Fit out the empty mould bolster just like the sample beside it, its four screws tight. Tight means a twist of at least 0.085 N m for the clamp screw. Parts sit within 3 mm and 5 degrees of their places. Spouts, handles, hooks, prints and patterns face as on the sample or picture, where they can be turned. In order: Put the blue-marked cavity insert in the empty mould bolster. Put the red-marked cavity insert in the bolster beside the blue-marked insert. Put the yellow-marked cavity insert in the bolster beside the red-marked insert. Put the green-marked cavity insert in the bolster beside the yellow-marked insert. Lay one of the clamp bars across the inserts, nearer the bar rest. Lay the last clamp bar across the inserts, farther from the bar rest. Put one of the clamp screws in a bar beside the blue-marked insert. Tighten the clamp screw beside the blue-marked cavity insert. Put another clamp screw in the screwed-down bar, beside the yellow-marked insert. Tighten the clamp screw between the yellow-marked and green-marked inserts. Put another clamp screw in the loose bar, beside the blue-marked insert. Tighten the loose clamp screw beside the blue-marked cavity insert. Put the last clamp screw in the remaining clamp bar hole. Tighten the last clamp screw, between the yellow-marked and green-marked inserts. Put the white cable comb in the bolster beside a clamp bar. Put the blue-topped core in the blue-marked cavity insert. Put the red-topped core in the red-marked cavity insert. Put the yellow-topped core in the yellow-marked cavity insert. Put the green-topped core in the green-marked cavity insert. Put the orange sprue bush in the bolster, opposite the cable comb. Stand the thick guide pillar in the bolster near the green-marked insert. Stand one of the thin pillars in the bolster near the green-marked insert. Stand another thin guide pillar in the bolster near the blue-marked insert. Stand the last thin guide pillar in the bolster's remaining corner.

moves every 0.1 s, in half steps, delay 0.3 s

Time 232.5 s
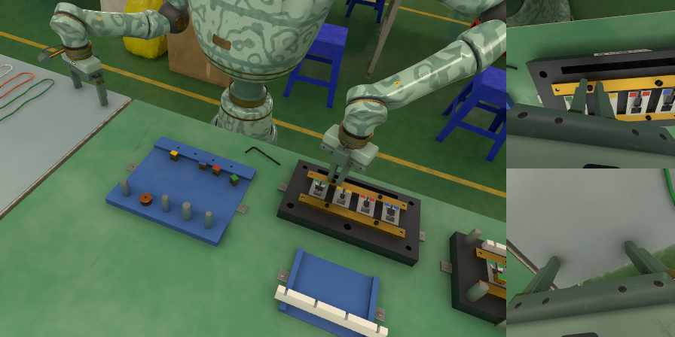C547 R401663461500600500419500559110e456618507 L569652386499600500579501438014e625555404

Le502506506
Le510524528
Le512546548
Le510560562
Le506564566
Le499564564
L501500502e490564563
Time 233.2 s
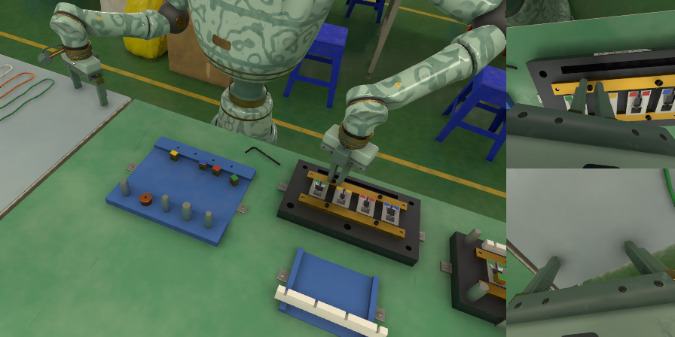C547 R401663461500600500419500559110e456617507 L569652387499600500579501438014e627563413

Le486558558
Le487540537
L500496500
L499480498
L499460496
